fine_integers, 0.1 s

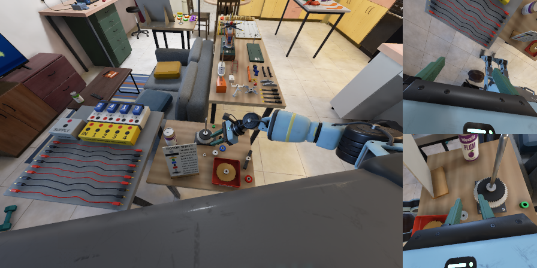R 517 -130 85, 13 73 -67, 98 -17 0, 38. L 309 430 510, 0 0 -100, 0 -100 0, 110. Base. Head -9 55. Camera 170 -12 652, 56 -9 -82, -16 -99 0
51741,-13046,8510,-18993,-15900,-8339,3768,30900,42967,51001,-31399,-14,49,11000,0,0,0,-1645,9611

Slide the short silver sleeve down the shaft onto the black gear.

48791,-10526,7211,-18159,-16601,-7969,3768,30894,42976,50990,-31395,-14,52,11000,-3,-16,-2,-1642,9610
